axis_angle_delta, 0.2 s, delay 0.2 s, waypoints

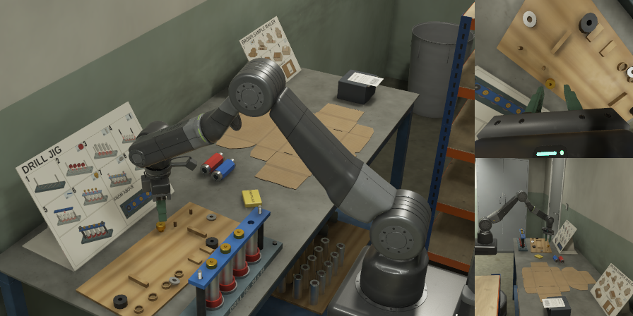R 687 20 79, -1 1 -100, -65 76 1, 40. Base. Camera -183 1198 1147, 41 -75 -53, -88 -48 0

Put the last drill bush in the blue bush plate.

position: 0.8 -0.5 -1.3; rotation: -0.43 -0.90 -0.02 0.3
base: 0.0 0.0 0.0
